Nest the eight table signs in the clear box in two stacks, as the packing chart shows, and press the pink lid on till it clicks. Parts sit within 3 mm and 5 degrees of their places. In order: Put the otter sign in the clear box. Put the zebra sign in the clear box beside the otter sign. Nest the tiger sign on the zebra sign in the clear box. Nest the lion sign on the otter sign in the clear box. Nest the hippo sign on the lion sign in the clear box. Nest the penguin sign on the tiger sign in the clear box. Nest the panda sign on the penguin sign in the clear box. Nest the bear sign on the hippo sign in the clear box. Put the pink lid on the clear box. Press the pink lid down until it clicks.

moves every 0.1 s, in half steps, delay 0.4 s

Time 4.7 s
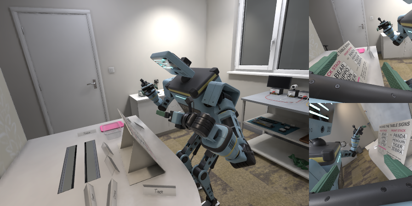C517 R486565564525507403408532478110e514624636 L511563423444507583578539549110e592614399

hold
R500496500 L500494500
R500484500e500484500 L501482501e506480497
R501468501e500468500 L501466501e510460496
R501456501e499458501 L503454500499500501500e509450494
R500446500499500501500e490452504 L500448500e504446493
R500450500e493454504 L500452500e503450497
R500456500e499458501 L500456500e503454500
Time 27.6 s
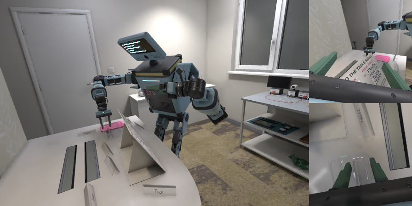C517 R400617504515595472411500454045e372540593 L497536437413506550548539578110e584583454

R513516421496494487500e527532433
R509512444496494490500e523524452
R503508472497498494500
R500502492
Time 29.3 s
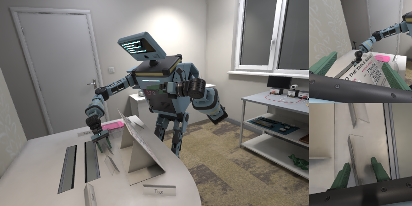C517 R408640468535589470417515447050e386562555 L497535437413506550548539578110e584582454

hold
R503510500501500499497
hold
R507510502503498497497
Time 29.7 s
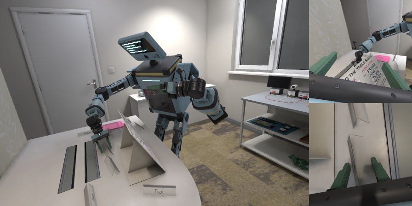C517 R408640468534589470416514447050e386561555 L497536438413506550548539578110e584583454

hold
R507510502503498497497
hold
R507506502
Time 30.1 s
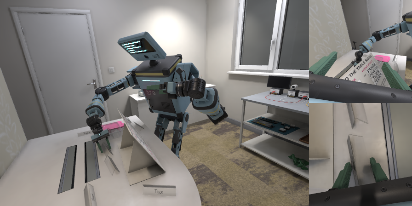C517 R408640467533589469416513448046e386561555 L497536438413506550548539578110e584583454

R508488503
R508464503
R501428504
R500410514500500500500
R497414537500502500500
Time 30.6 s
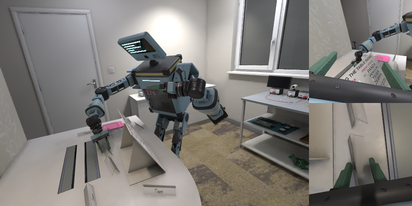C517 R408640467533589470416514447042e386561555 L497536437413506550548539578110e584583454

R498432561500504500500e462448564
R499462582501506499500e465462579
R498486596501506499500e470478590
R498500599500506500500e476488596
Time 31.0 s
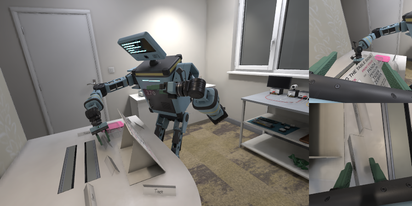C517 R409624470534589470416514447042e382554558 L497536437413506550548539578110e584582454

R500510600501506499500e481492596
R500510600501506499500
R498508599500508500500
R498510599500508500500
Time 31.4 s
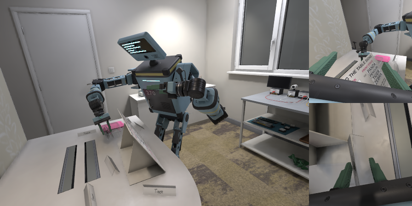C517 R408617488532589468414514451042e375545575 L497535437413506550548539578110e584582454

R500510595501506499500
R499508576501504499500
R499506554501504499500
R500504528
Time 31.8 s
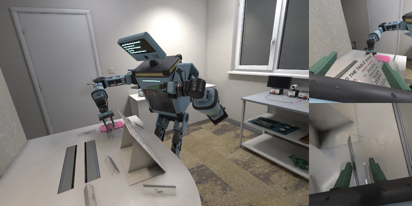C517 R408619510530589466411514457042e372544596 L497536437413506550548539578110e584583454

R500502508
hold
hold
R500514506500498500500
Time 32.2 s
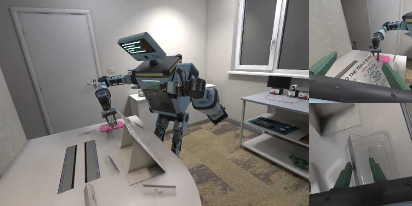C517 R408620525530589465410515460042e374545614 L497536437413506550548539578110e584583454

R497532511499496501500
R496550513
R496558513500498503500e499512490
R498548507
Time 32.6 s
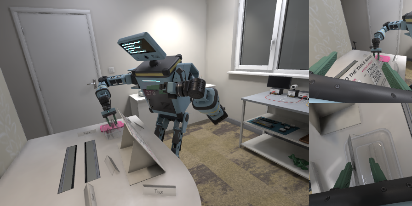C517 R408621526530589466410515460042e375545615 L497536437413506550548539578110e584583454

R499532501
R500524500
R500518500
R500512500
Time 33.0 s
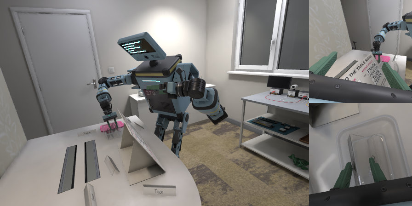C517 R407632529530589466411513457042e375547614 L497536437413506550548539578110e584583454

hold
hold
R499506501
R499506501501500499503
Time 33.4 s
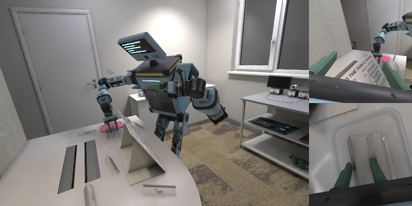C517 R407636528529589466411513457042e374549612 L497536438413506550548539578110e584583454

hold
R500502500
R500488500
R500468500
R500438500
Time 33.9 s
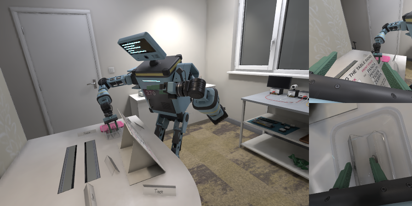C517 R407636529529589466411513457044e374549612 L497536437413506550548539578110e584583454

R500416500
R499402499500504500500
R494400494500508500500e505466526
R486410486500518500500
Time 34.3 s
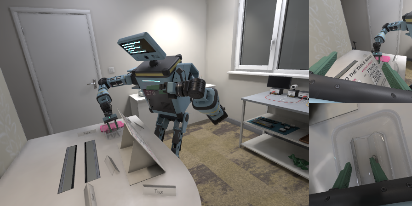C517 R407633528530589466411513457045e374548614 L497536437413506550548539578110e584583454

R479422476500528503500
R475438474500534503500
R474446473500534503500
R474450473500534500500
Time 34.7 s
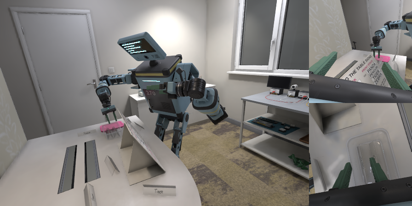C517 R406613528528589465409513460045e376542620 L497536437413506550548539578110e584583454

R472450471501536501500
R472450471500536503500
R474450473500536503500
R472450474500536503500e495476477
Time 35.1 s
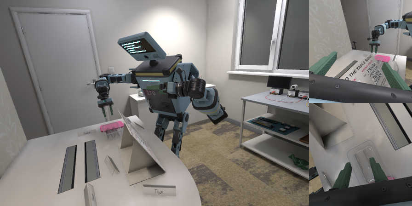C517 R401598523517589459402511483045e376538620 L497536437413506550548539578110e584583454

R472450474500536503500e496468470
R472450474500536503500e496472470
R472450474501536501500
R474450476501536501500
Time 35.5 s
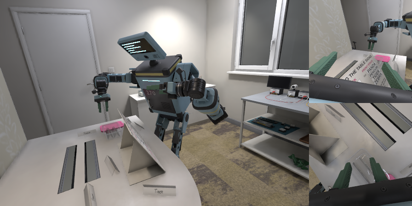C517 R395586517505590456401510511045e375535616 L497536437413506550548539578110e584583454

R474448476500536503500
R474450476503536503500
R475452477503534503500
R479460481501528501500
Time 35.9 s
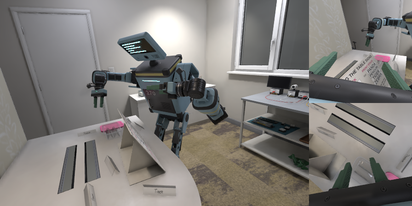C517 R389575511491590457408509537045e374528609 L497536437413506550548539578110e584583454

R485472487501520501500
R493486493499510501500
R497496497
R500500500500500500500
